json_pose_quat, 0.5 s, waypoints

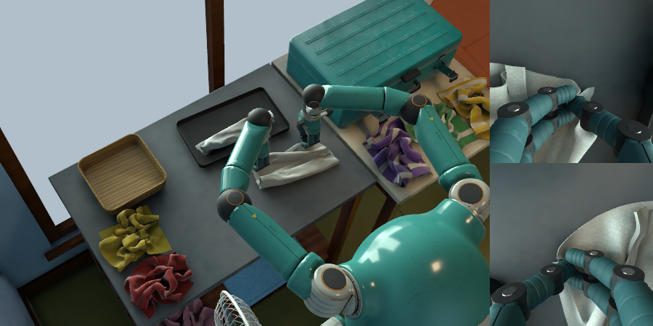R 601 -92 797, -3 1 -100, -100 2 3, 0, tips 0 -5 145, 12 3 147, -12 1 146. L 613 94 798, -2 1 -100, 100 -2 -2, 0, tips 0 6 146, 12 -4 147, -12 -3 147. Base. Camera -213 702 2466, 43 -29 -85, -53 -85 2
{"right": {"position": [0.601, -0.092, 0.797], "rotation": [0.005, 0.701, -0.713, -0.014], "gripper": 0.000, "thumb": [0.000, -0.005, 0.145], "index": [0.012, 0.003, 0.147], "middle": [-0.012, 0.001, 0.146]}, "left": {"position": [0.613, 0.094, 0.798], "rotation": [0.009, -0.714, -0.700, 0.005], "gripper": 0.000, "thumb": [0.000, 0.006, 0.146], "index": [0.012, -0.004, 0.147], "middle": [-0.012, -0.003, 0.147]}, "base": [0.000, 0.000, 0.000]}

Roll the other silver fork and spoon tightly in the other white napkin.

{"right": {"position": [0.600, -0.101, 0.806], "rotation": [0.007, 0.701, -0.713, -0.015], "thumb": [0.000, 0.021, 0.130], "index": [0.012, -0.018, 0.135], "middle": [-0.012, -0.020, 0.135]}, "left": {"position": [0.611, 0.096, 0.808], "rotation": [0.011, -0.714, -0.700, 0.006], "thumb": [0.000, -0.021, 0.129], "index": [0.012, 0.017, 0.135], "middle": [-0.012, 0.020, 0.135]}}
